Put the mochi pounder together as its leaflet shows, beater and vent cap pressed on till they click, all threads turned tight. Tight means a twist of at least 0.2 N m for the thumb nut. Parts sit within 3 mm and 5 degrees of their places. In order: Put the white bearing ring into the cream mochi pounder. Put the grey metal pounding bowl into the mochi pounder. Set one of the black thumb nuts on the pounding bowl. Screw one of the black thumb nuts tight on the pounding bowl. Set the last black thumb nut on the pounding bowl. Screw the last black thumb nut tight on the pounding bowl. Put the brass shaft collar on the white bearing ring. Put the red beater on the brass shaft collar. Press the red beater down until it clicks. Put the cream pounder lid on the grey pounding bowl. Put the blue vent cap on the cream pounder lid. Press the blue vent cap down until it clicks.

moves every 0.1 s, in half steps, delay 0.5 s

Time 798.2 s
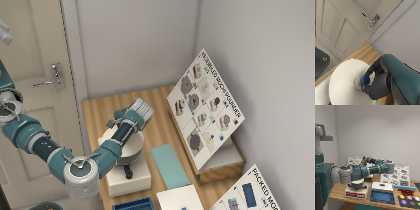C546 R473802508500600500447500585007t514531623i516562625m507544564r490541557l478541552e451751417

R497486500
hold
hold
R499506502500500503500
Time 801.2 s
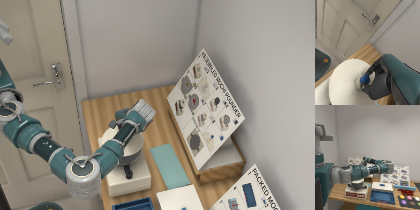C546 R473803508497600500447499585008t516531623i515563625m507545562r490543556l478542551e451751418

R497506500
R497508500
hold
hold
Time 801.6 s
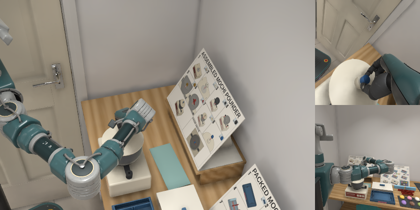C546 R473803508497600500447499585008t516531623i515563625m507545562r490543556l478542551e451751418

hold
Rt502518494i503481493
Rt500501500i500499500
Rt500499500i500501500
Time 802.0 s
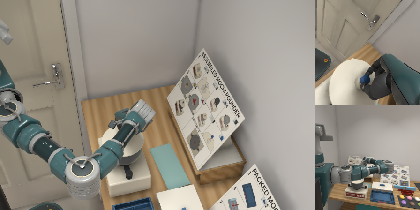C546 R473804508497600500447499585008t515531623i515563625m507545562r490543556l478542551e451751418

Rt500499500i500501500
Rt500499500i500502500
Rt500498500i500502500
Rt501492500i500508500m500499504r500498504l500498503
Rt500493500i500507500m500498507l500499503
Ri500504500m500499508r500498507l501498506
Rm500500506r500500504l500499503
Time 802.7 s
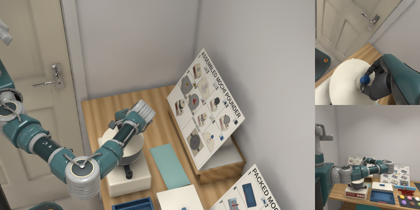C546 R473804508497600500447499585012t515528624i515566625m507545562r490543556l478542551e451751418

R497486500m500500505r500500504l500500503
R497464500l500500502
R496440505r500500502
R494424508e502480504
R489422517r500499501l501500501e505478507
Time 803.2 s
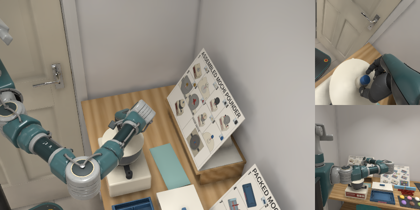C546 R473804508497600500447499585021t515522624i515573625m507543569r490541560l478540555e451751418

R483434524r500499501e508478512
R481458523e508486512
R490480512l500499501e505496507
hold
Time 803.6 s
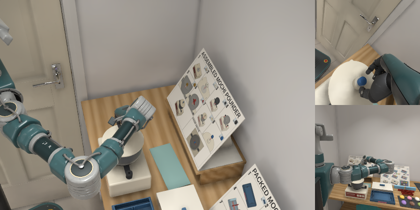C546 R473798508497600500447499585022t515521624i515573625m507543574r490541564l478540558e451750418

R497500500
hold
hold
hold
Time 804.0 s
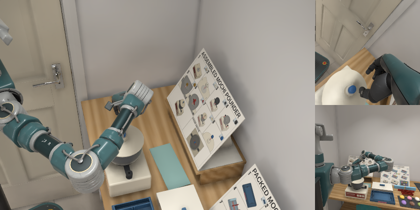C546 R470785512497600500447499585022t515521624i515573625m507543574r490540566l479540559e453746421

hold
hold
hold
hold
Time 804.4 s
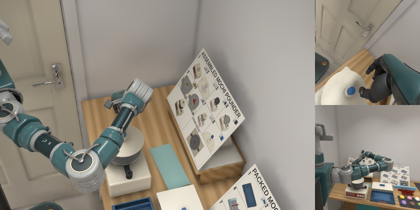C546 R470784512497600500447499585022t515521624i515573625m507543574r490540566l479539560e453746421

hold
hold
hold
hold
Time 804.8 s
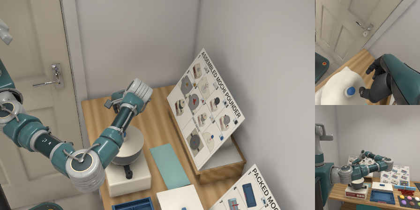C546 R470784512497600500447499585022t515521624i515573625m507543574r490540566l478539560e453746421

hold
hold
hold
hold
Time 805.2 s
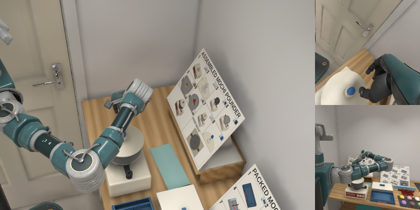C546 R470784512497600500447499585022t515521624i515573625m507543574r490540566l478539560e453746421

done
